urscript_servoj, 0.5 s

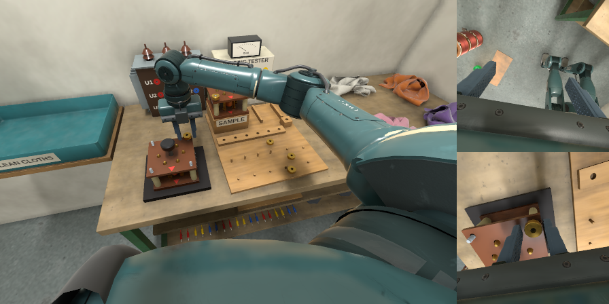R joints 77 27 -76 77 76 -95 64, 544 -146 113, 0 0 -100, -28 -96 0, 34. L joints 0 115 17 117 120 -93 32, 332 365 313, 0 0 -100, 0 -100 0, 110. Torso joints 387. Base. Head -30 48. Camera 98 -39 514, 58 -34 -74, -50 -87 0
servoj([1.3354, 0.4738, -1.3216, 1.3404, 1.3339, -1.6578, 1.1186]) # right
rq_move(175) # right
servoj([0.0050, 1.9991, 0.2967, 2.0499, 2.0872, -1.6183, 0.5575]) # left
rq_move(0) # left
set_torso([0.387])
set_base([0.000, 0.000, 0.0000])
set_head([-0.5219, 0.8317])

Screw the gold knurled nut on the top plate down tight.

servoj([1.3269, 0.4884, -1.3215, 1.3442, 1.3300, -1.6501, 1.1083]) # right
rq_move(177) # right
set_base([0.000, 0.000, -0.0001])
